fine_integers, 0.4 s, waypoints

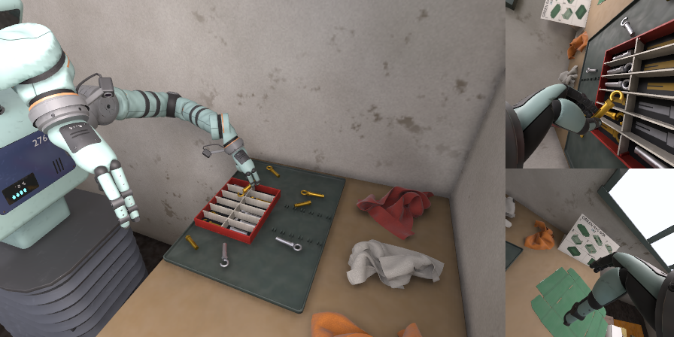R 437 -98 1183, 0 0 -100, 89 -45 0, 81, tips 13 -10 103, 18 89 104, 3 90 105. L 457 369 886, 18 25 -95, -81 58 0, 6, tips 13 -29 104, 20 -48 105, 5 -48 105. Camera 734 -326 1439, -30 77 -56, 94 34 -4
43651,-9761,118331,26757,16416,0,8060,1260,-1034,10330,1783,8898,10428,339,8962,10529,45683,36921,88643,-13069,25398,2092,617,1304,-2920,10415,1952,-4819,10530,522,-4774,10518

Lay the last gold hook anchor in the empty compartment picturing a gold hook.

43659,-9754,118330,26758,16421,8,8060,1258,-1032,10331,1784,8896,10429,337,8961,10529,42718,31225,88547,-6801,26664,1392,0,1512,-4738,9680,1787,-3858,10149,463,-3947,10122
